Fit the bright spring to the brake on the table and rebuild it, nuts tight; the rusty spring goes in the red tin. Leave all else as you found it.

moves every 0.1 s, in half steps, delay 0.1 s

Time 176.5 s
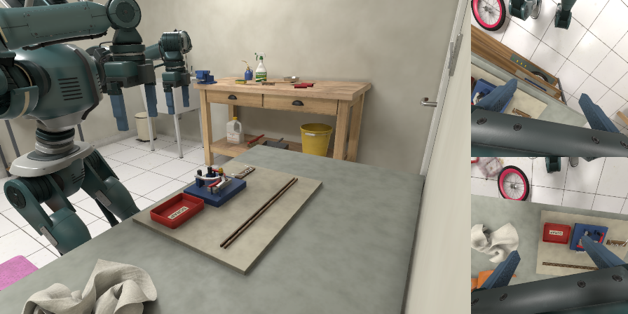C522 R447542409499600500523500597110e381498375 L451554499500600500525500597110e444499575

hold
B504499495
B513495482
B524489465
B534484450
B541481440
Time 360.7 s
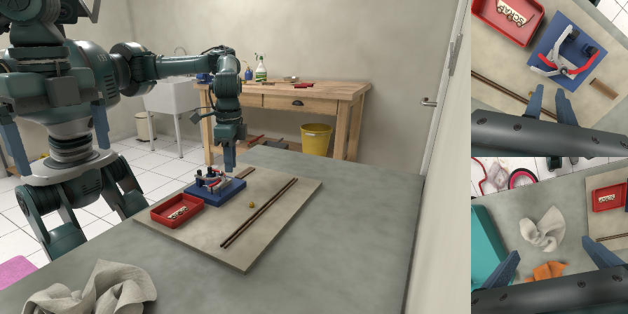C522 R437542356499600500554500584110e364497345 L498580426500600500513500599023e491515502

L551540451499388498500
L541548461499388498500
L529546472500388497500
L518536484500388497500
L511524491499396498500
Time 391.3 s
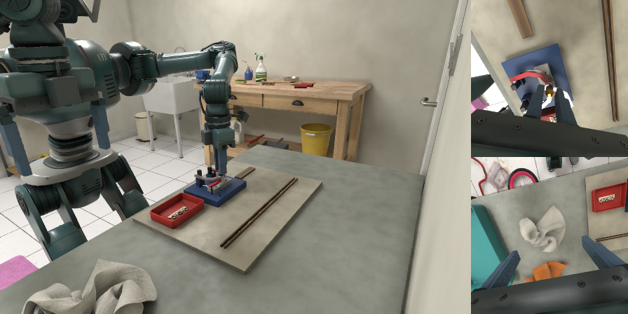C522 R437542356499600500554500584110e364496345 L489584434500600499550500414020e492512508

L500500500500444500500
L500500500500482500500
hold
L500500500500514500500
L500500500498554501500
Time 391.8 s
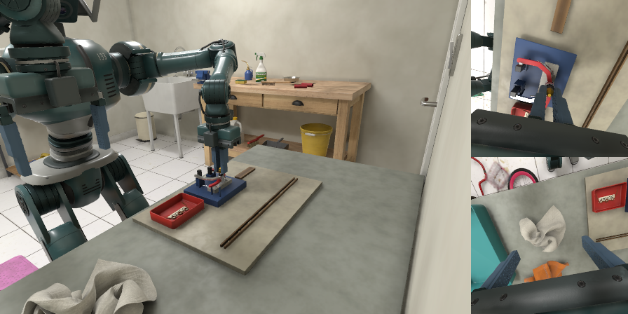C522 R437542356499600500554500584110e364496345 L489584434500600500584500446012e492511507

L500500500500590500500
L500500500500604500500
L500500500500606500500e500502500
L500500500500606500500
L500500500501606502500
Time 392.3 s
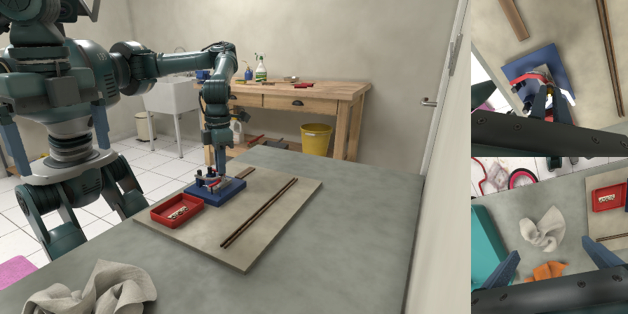C522 R437542356499600500554500584110e364496345 L489584434500600500523500403012e492512508

L500500500501608502500
L500500500500608500500e500500500
L500500500498606501500
L500500500498606501500
L500500500500606500500
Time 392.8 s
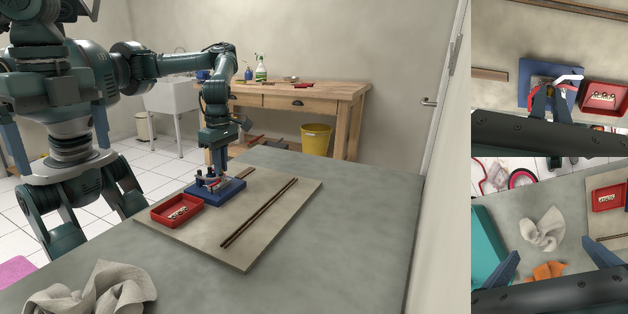C522 R437542356500600500554500584110e364496345 L489584434500600500430500429012e492513508

L500500500500606500500
L500500500500606500500e500500500
L500500500500608500500
L500500500501608502500
L500500500501606502500
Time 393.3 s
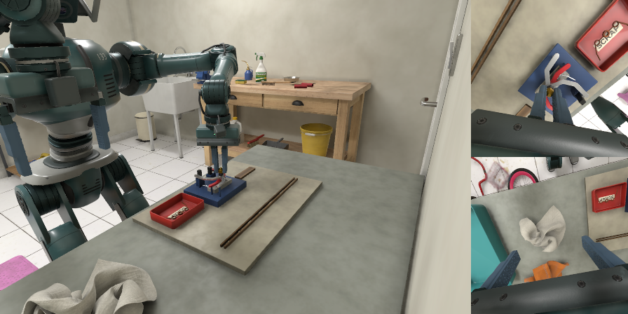C522 R437542356499600500554500584110e364496345 L489584434501600500402501522012e492514508

L500500500500606500500
L500500500498600501500e500500500
L500500500501578502500
L500500500500560500500
L500500500500552500500
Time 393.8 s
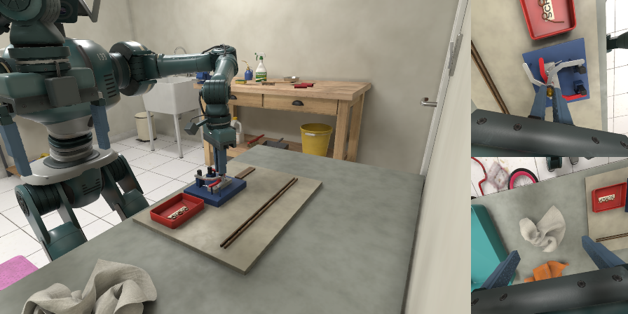C522 R437542356499600500554500584110e364496345 L489584434500600500453500588012e492514508

L500500500500550500500
L500500500500550500500
L500500500501544502500
L500500500501526502500
L500500500500510500500
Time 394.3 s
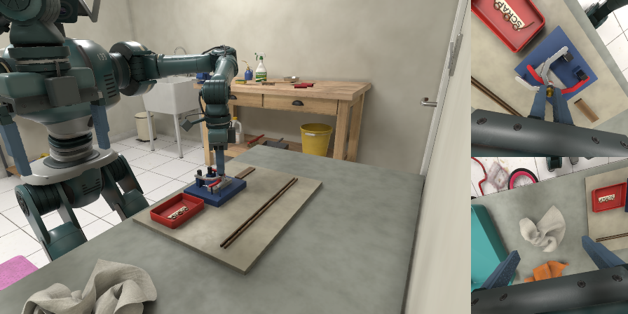C522 R437542356499600500554500584110e364496345 L489584434500600500502500600013e492515508

hold
hold
L498500501500502500510
L498500501500502500509
hold
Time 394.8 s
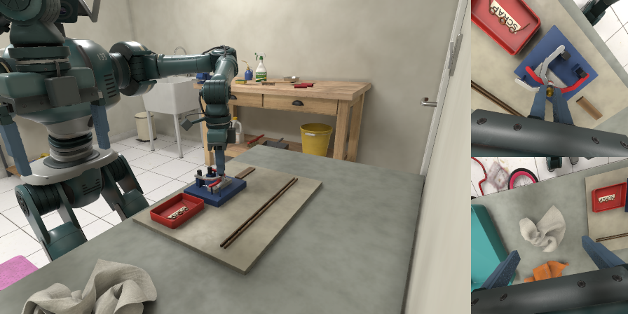C522 R437542356499600500554500584110e364496345 L489584434500600500506500600014e492515509

hold
hold
hold
L500482500
L500460500500500500528
L496428505
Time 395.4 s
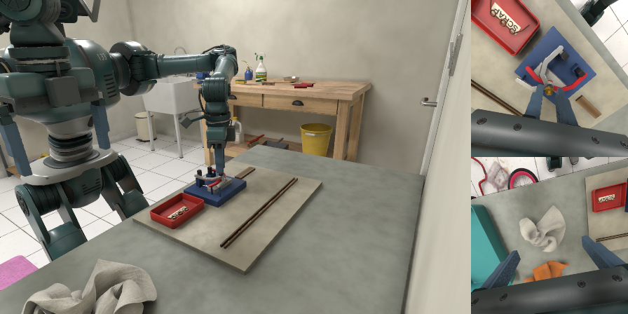C522 R438542356499600500554500584110e364496345 L489583435500600500507500600022e492515509

L489404519e495450526
L475398542e493446546
L458412567
L446442584
L444472591
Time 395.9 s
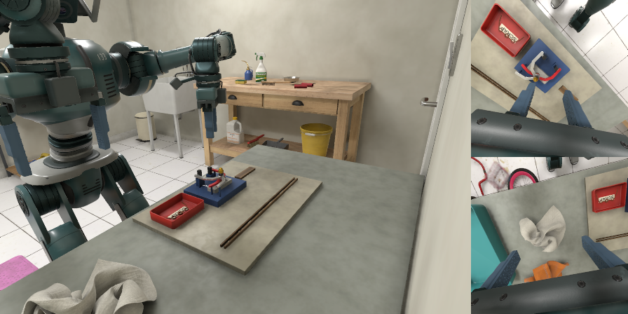C522 R437542356499600500554500584110e364496345 L482558446501600500507500600050e490503519

L455492575
L471500550
L486502524
L495502506
hold
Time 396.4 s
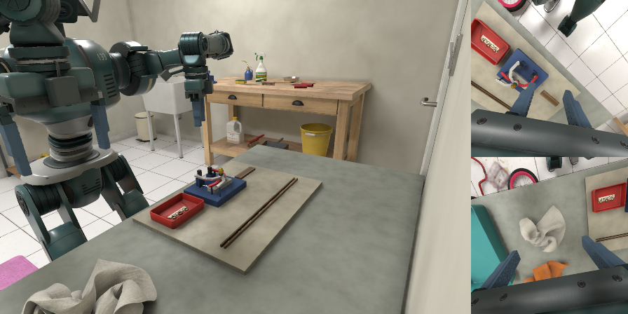C522 R437542356499600500554500584110e364496345 L474556460501600500507500600050e488503534

hold
hold
hold
hold
hold
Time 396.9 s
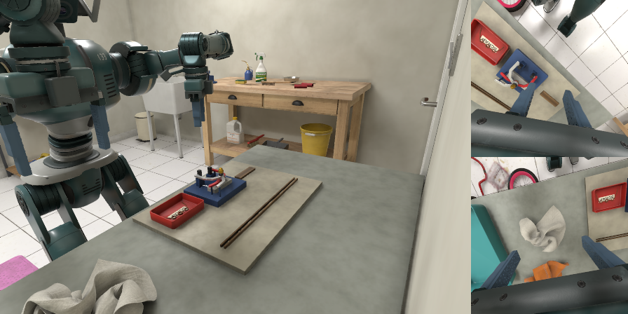C522 R437542356499600500554500584110e364496345 L473556460500600500507500600050e488503534

hold
hold
hold
hold
hold
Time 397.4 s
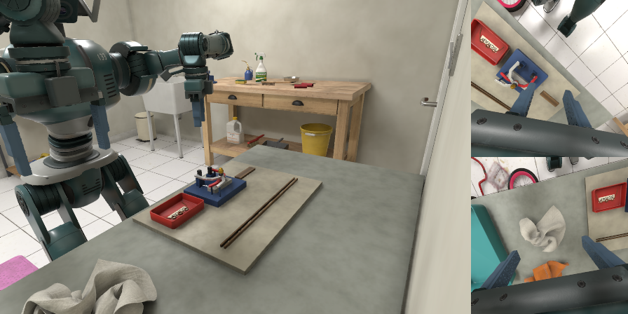C522 R437542356499600500554500584110e364496345 L473556460500600500507500600050e488503534

done
